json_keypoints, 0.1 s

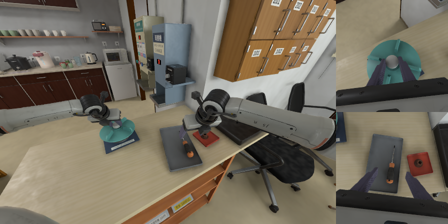R 553 79 143, 35 25 -90, 57 -82 0, 90. L 503 508 107, 48 28 -83, 51 -86 0, 40. Base. Camera 152 34 531, 77 32 -56, 38 -92 0
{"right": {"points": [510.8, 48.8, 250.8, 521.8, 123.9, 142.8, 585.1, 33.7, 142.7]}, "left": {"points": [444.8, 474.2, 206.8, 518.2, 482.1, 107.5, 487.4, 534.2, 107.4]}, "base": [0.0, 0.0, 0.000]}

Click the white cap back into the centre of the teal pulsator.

{"right": {"points": [510.8, 48.8, 250.8, 521.8, 123.9, 142.8, 585.1, 33.8, 142.6]}, "left": {"points": [444.6, 474.1, 201.7, 515.4, 486.2, 102.4, 489.6, 529.9, 102.3]}}
